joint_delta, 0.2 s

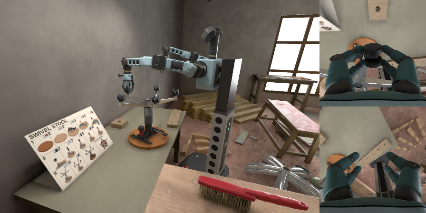R joints 104 2 -81 54 -84 105 -24, 535 1 470, 0 1 -100, -22 -98 -1, 58, tips 19 -37 131, 19 37 131, -19 37 131, -19 -36 131. L joints 117 63 -123 67 -75 87 -68, 515 489 361, -1 -1 -100, 36 -93 0, 36, tips 20 25 130, 19 -27 131, -19 -24 130, -19 26 130. Torso joints 732. Base. Camera -491 1271 670, 61 -71 -34, -75 -66 2

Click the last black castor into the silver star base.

R502493500489500502496499t500500500i500500500m500501500r500500500 L489506496504500488500485t498467484i500547472m500544474r501455473 T499 B500500500
